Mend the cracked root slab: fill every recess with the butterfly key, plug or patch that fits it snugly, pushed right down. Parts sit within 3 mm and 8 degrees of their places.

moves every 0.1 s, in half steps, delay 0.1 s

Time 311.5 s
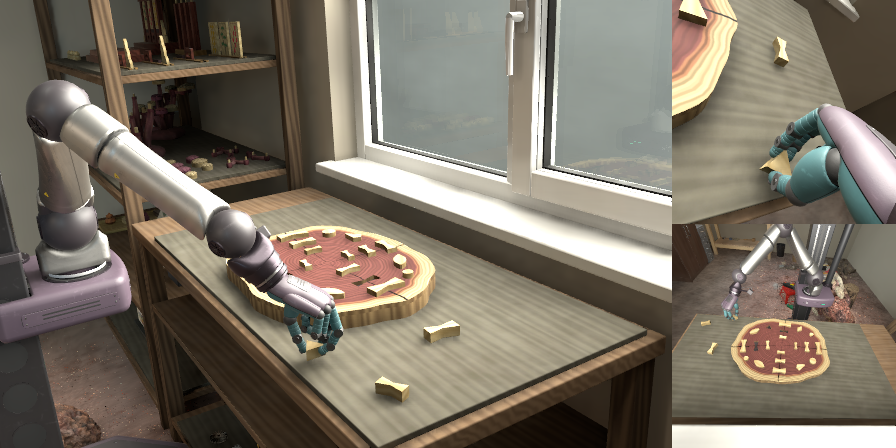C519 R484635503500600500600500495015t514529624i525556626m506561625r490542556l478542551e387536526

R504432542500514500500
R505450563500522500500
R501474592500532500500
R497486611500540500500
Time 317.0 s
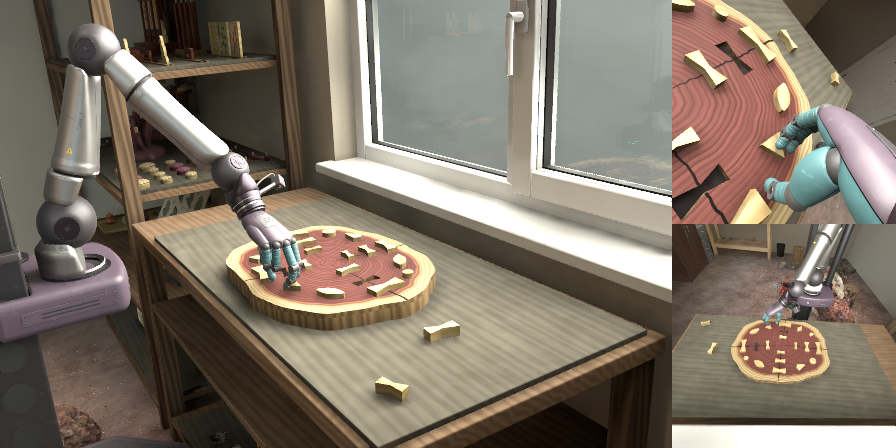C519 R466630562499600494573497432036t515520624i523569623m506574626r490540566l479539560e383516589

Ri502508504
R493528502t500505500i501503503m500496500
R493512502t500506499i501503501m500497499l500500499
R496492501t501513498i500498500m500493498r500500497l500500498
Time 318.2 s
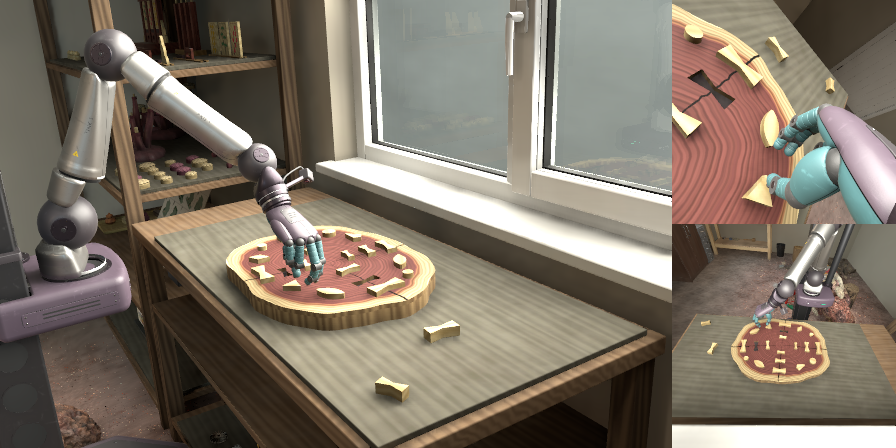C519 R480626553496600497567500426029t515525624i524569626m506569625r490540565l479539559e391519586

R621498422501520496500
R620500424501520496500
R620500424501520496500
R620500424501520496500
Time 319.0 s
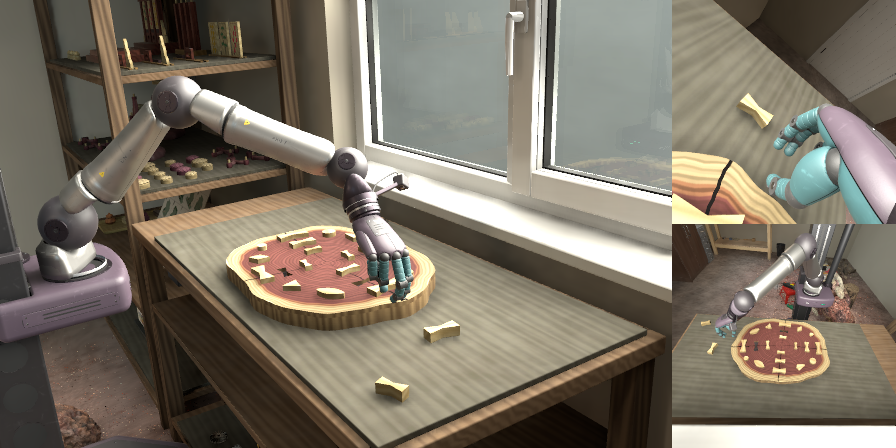C519 R521626529498600499549500413029t515525624i524569626m506569625r490540566l479539560e423542575

R592512444501516496500
R576518455499512496500
R551522469499508496500
R533524480
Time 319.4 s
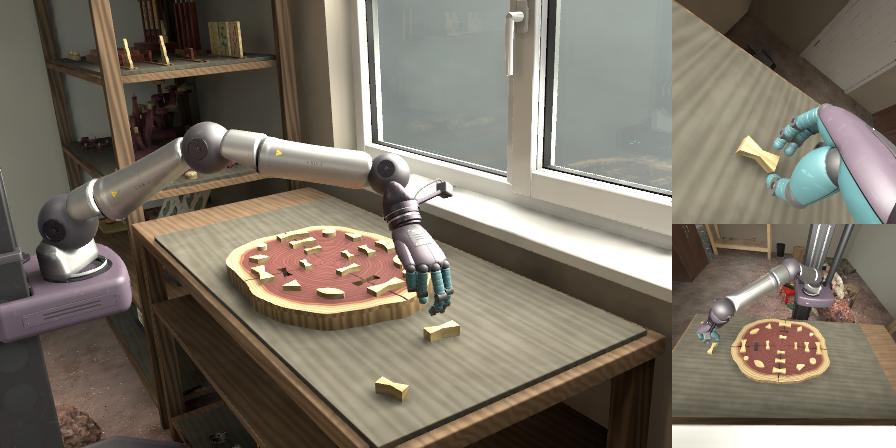C519 R537629519499600500540500408029t515525624i524569626m506569625r490540566l479539560e438568565

R516520491
R506516496
hold
R498504499500502500500
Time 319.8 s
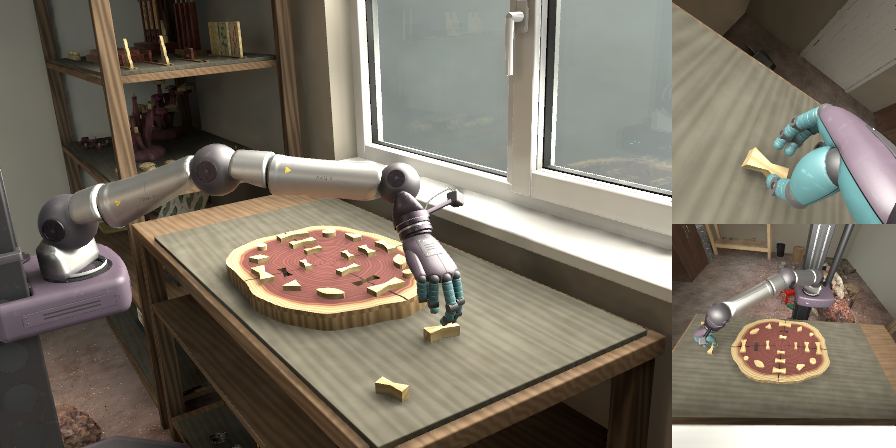C519 R540632518500600500540500408029t515525624i524569626m506569625r490540566l479539560e440573564

hold
hold
hold
R497496501
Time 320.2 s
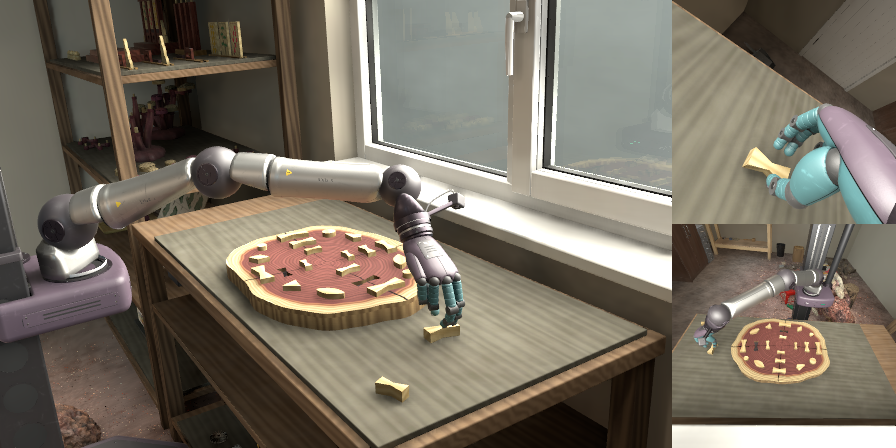C519 R540633518500600500539500408029t515525624i524569626m506569625r490540566l479539560e440575564

hold
hold
R497496503
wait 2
R496496501
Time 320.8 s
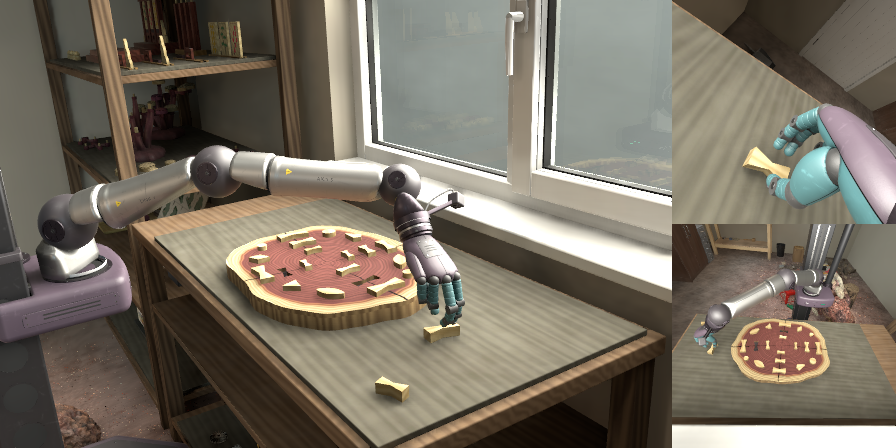C519 R539633518500600500539500408029t515525624i524569626m506569625r490540566l479539560e440574564

hold
hold
hold
R498510499t500505500i500494500m500495500
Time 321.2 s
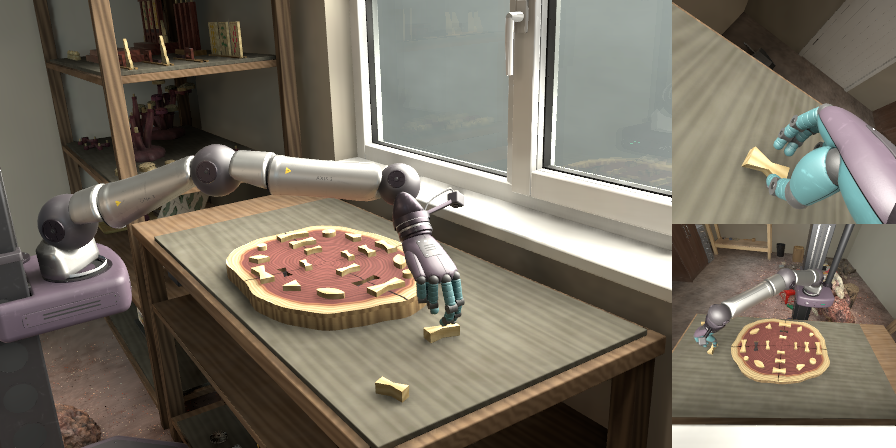C519 R539632518500600500539500408029t515525624i524569626m506569625r490540566l479539560e440574564

R498520499
R498530499i500494500m500494500
R498530499t500504501i500494500m500494500
R497524501i500494500m500494500
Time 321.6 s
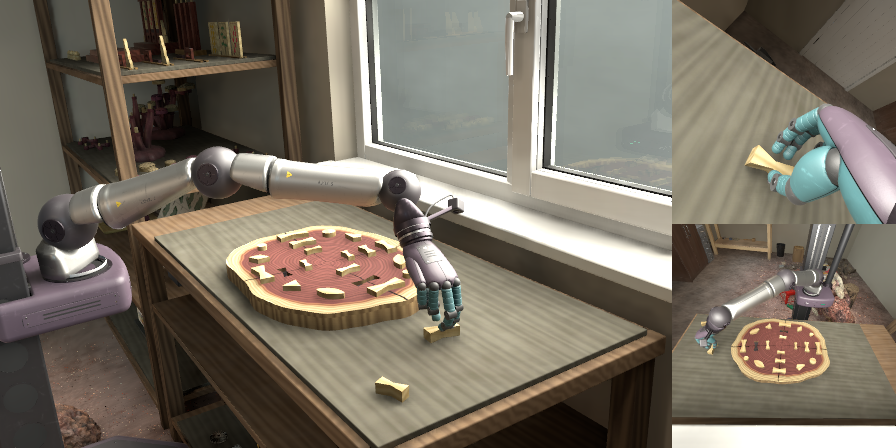C519 R539636518500600500539500408017t515530624i524561626m506562626r490540566l479539560e440575564

R497516501t500504500i500494500m500494500
R497508501t500506500i500494500m500494500
Rt500502500i500497500m500497500
Rt501510497i499495498m500497498l500500499
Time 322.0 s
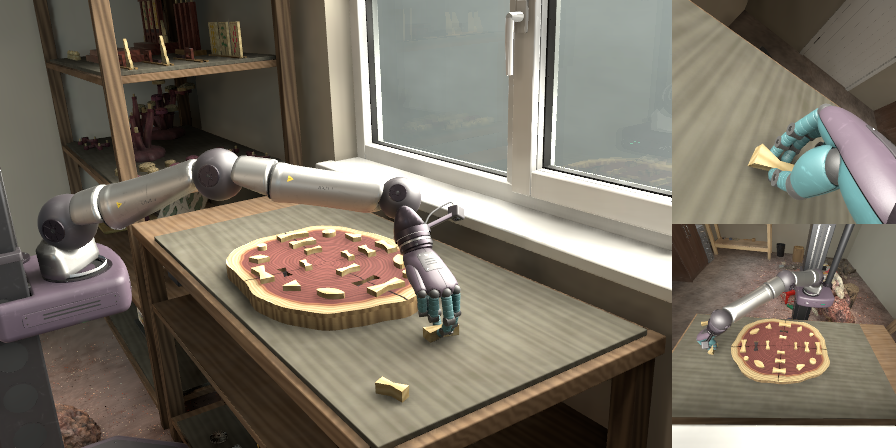C519 R539638518500600500539500408010t515532625i524556626m506557626r490540566l479539560e440576564

Rt502518493i498492496m500493495r500500497l501500497
Rt503524490i497490495m499491494
Rt502523491r500500497l501501497
Rt502521492r500500497l501500497
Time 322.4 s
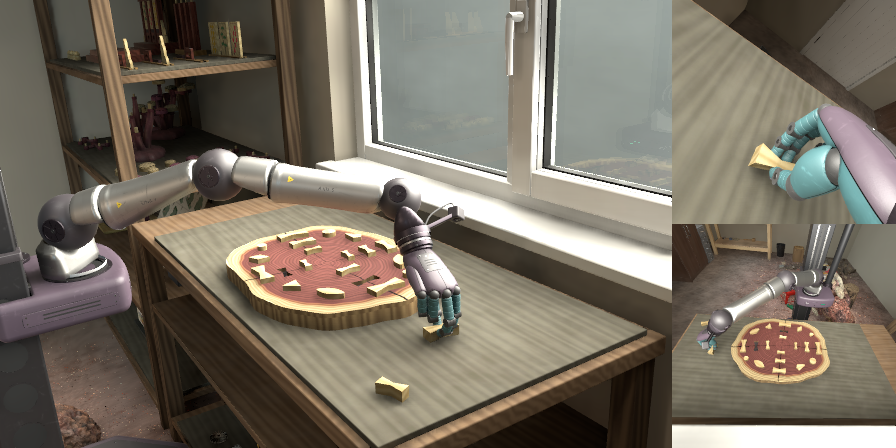C519 R539639518500600500539500408007t515534624i523556625m506557625r490540563l479539557e440576564

Ri498489496m500490496l500500498
Rr500500497l500500498
hold
R497486501r500501497l500501498
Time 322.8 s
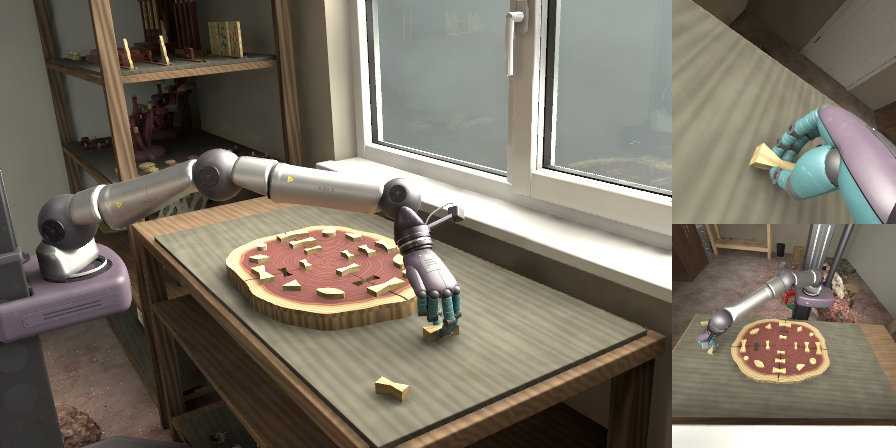C519 R539639518500600500539500408007t515534624i524556625m507557625r491540560l479539554e440576564

R497462501
R494436504
R490418511499498497500m499490495r499501499l500501499
R481422525498496499500
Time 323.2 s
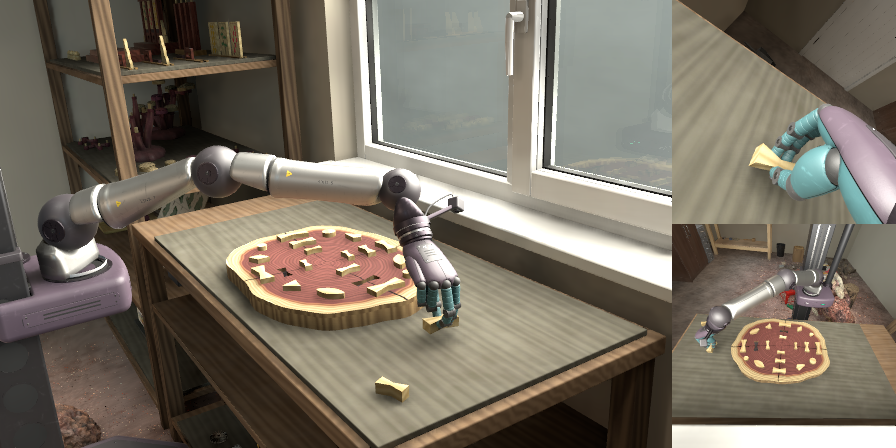C519 R539631519500600500539500408007t515534624i524556625m507557625r490541557l479540552e439572565

R469438544500494500500
R456460565500492500500t503521492r500501499l500501499
R445478584500488500500e447390553
R433490599500488500500e441392560
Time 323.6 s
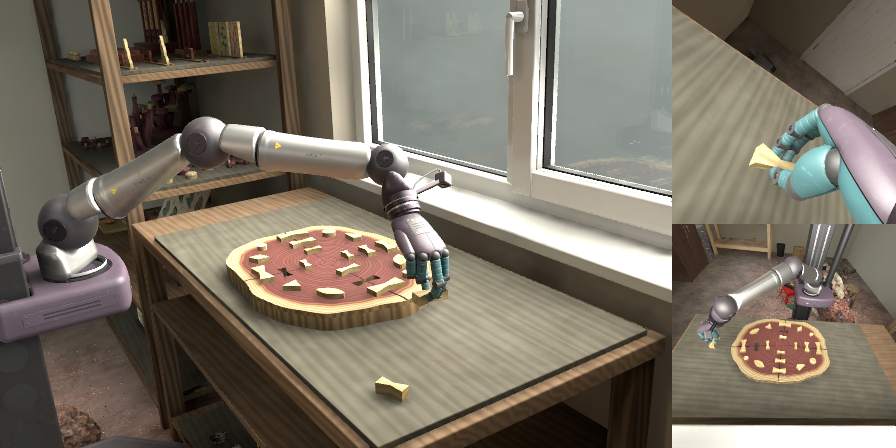C519 R535624526500600500542500409007t515534624i524556625m507557625r490542556l478542551e435561569

R428496606500486500500e436402560
R425498609498486499500e436414562
R425498609498486499500
R428500606500486500500
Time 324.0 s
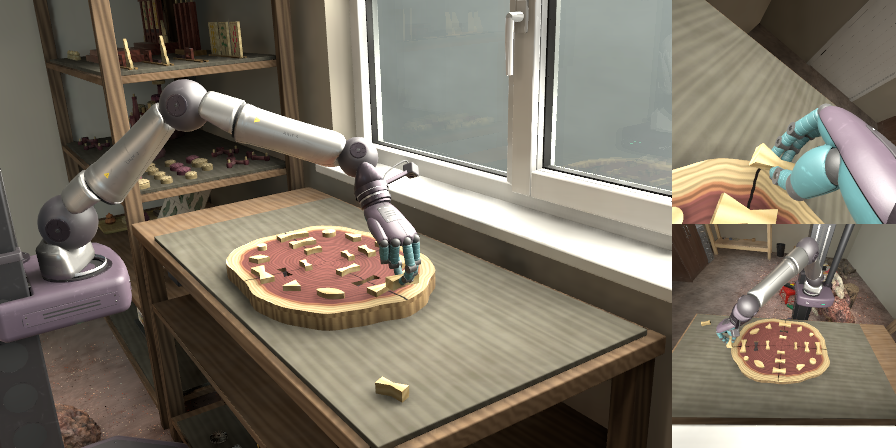C519 R522623545501600499550499413007t515534624i524556625m507557625r490542556l478542551e422541581

R431502599500488500500
R439508587500488500500
R449514573500490500500
R461518556
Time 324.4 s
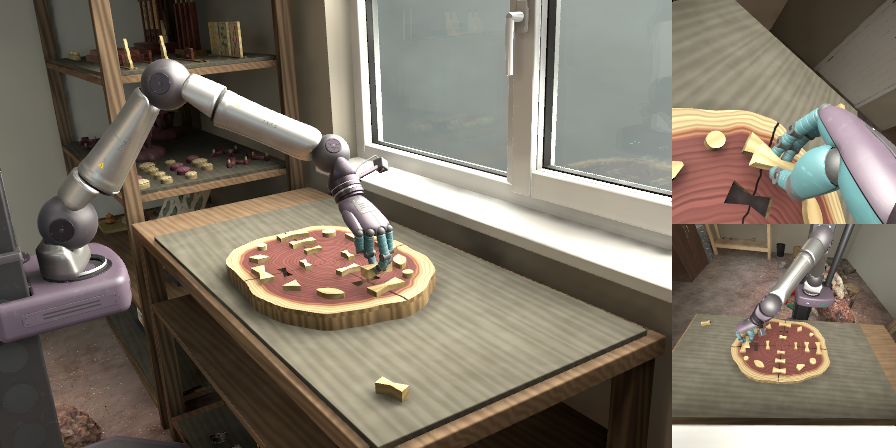C519 R512624560502600499556498417007t515534624i524556625m507557625r490542556l478542551e414533589

R474522537499496502500
R484522522
R492518512
R497512503
